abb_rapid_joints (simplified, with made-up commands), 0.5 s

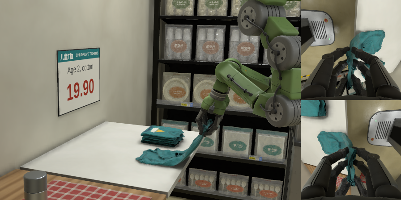R joints -45 -53 38 126 135 115 4, 265 -56 165, 30 12 -95, -95 0 -30, 0, tips 18 -8 148, 18 8 148, -18 8 148, -18 -8 147. L joints -46 -53 39 126 134 116 4, 264 54 166, 29 -12 -95, 96 0 29, 0, tips 19 7 148, 18 -9 148, -18 -8 149, -18 10 148. Torso joints 834. Base. Camera 55 1399 544, 30 -93 -19, -95 -32 3
T_ROB_R: MoveAbsJ [-44.9,-53.1,38.5,125.7,135.0,114.7,4.3], v10, fine, tool0;
T_ROB_R: g_MoveTo 0.0;
T_ROB_R: Set_thumb [18.5,-8.0,147.8];
T_ROB_R: Set_index [18.4,7.9,147.9];
T_ROB_R: Set_middle [-18.4,8.4,148.2];
T_ROB_R: Set_ring [-18.4,-8.3,147.4];
T_ROB_L: MoveAbsJ [-45.7,-52.6,38.5,125.6,134.2,115.9,4.5], v10, fine, tool0;
T_ROB_L: g_MoveTo 0.0;
T_ROB_L: Set_thumb [18.6,6.7,148.0];
T_ROB_L: Set_index [18.4,-9.0,148.2];
T_ROB_L: Set_middle [-18.4,-7.5,149.1];
T_ROB_L: Set_ring [-18.4,9.7,148.1];
Set_torso [833.5];
Set_base [0.0,0.0,0.0];

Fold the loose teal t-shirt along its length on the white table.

T_ROB_R: MoveAbsJ [-44.6,-53.6,41.3,125.2,133.4,119.2,1.5], v30, fine, tool0;
T_ROB_R: Set_thumb [18.5,9.9,138.9];
T_ROB_R: Set_index [18.4,-16.8,134.9];
T_ROB_R: Set_middle [-18.4,-15.7,135.0];
T_ROB_R: Set_ring [-18.4,14.6,135.1];
T_ROB_L: MoveAbsJ [-44.4,-53.2,41.1,125.3,133.4,119.9,1.3], v30, fine, tool0;
T_ROB_L: Set_thumb [18.6,-10.9,139.1];
T_ROB_L: Set_index [18.4,17.1,135.2];
T_ROB_L: Set_middle [-18.4,19.6,134.7];
T_ROB_L: Set_ring [-18.4,-16.5,134.7];
